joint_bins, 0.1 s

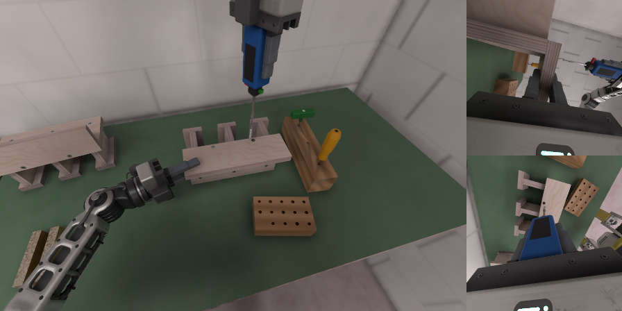R joints 109 14 -91 72 -74 99 109, 491 -43 355, 0 0 -100, -77 -64 0, 42. L joints -9 24 -9 106 -70 45 3, 414 98 139, 51 -86 0, 0 0 100, 18. Torso joints 466. Base. Head 0 50. Camera 117 1 535, 64 1 -77, 1 -100 0

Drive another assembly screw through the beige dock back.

127 129 128 128 127 127 127 74 128 128 128 128 128 128 128 0 128 128 128 128 128 128
